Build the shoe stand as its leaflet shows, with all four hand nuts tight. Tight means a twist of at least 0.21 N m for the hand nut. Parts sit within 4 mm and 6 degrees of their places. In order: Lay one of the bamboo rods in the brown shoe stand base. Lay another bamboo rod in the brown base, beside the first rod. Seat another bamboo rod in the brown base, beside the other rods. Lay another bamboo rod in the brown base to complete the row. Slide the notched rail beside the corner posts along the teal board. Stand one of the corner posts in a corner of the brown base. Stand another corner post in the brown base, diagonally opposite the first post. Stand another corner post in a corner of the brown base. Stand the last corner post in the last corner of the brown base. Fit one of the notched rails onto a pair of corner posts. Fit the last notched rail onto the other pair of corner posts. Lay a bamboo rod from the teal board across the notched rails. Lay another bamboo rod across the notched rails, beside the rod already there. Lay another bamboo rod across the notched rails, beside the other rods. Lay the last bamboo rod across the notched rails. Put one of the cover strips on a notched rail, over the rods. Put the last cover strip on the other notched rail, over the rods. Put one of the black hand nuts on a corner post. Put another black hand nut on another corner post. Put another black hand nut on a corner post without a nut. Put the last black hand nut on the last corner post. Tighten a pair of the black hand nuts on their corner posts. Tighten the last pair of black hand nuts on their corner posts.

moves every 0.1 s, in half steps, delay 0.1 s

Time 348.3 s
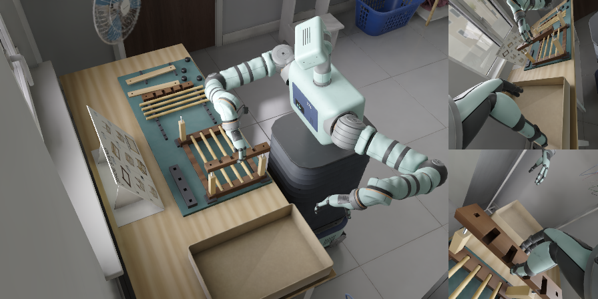C549 R524809515499600500540500408028t510519606i518560607m502560608e501796601 L598794445500600500597500474081t513510603i518411604m503410605e679774472

hold
R503498505
hold
hold
hold
R500500502500498500500
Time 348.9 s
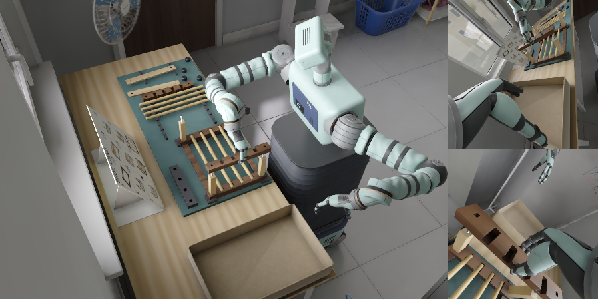C549 R524810516497600501540502408028t510519606i518560607m502560608e500796601 L598794445500600500597500474081t513510603i518411604m503410605e679774472

R500502500
R500502502
R502502502
R502502502
R501502504
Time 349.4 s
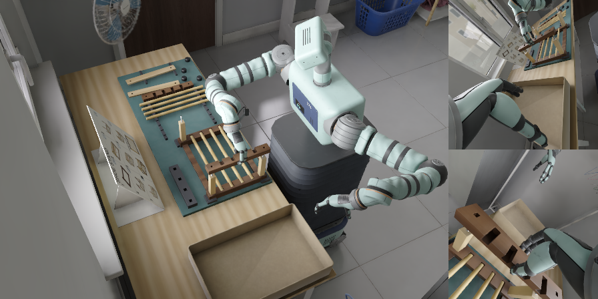C549 R524811516497600501541502409028t510519606i518560607m502560608e501797600 L598794445500600500597500474081t513510603i518411604m503410605e679774472

hold
hold
hold
R502506502
R502518502
R502524502
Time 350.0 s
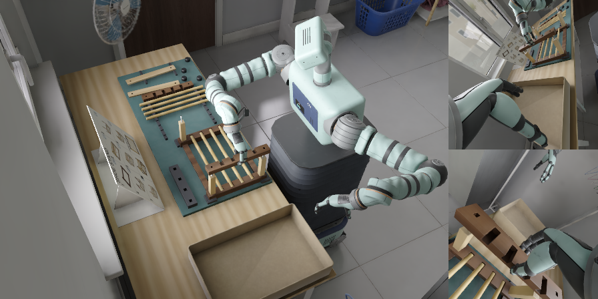C549 R524813516497600501541502409028t510519606i518560607m502560608e501798601 L598794445500600500597500474081t513510603i518411604m503410605e679774472

R502526502
R500524502
R502518502
R502508502
hold
